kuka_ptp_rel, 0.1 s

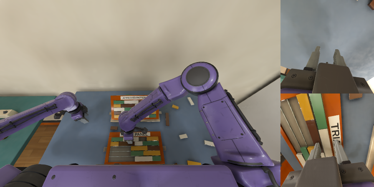R joints 112 -8 53 110 -53 -53 20, 271 62 29, -15 -1 -99, 99 2 -15, 40. L joints 138 87 25 124 -71 -88 -5, 383 365 72, 0 0 -100, -93 -37 0, 40. Torso joints 816. Base. Head 0 52. Camera 125 1 666, 62 0 -78, 0 -100 0

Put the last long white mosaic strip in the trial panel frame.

R: PTP_REL {A1 0.65, A2 0.44, A3 0.55, A4 0.41, A5 0.72, A6 -0.55, A7 -0.07}
R: GRIP(40.1)
L: PTP_REL {A1 0.00, A2 0.05, A3 0.00, A4 -0.02, A5 -0.01, A6 -0.01, A7 -0.04}
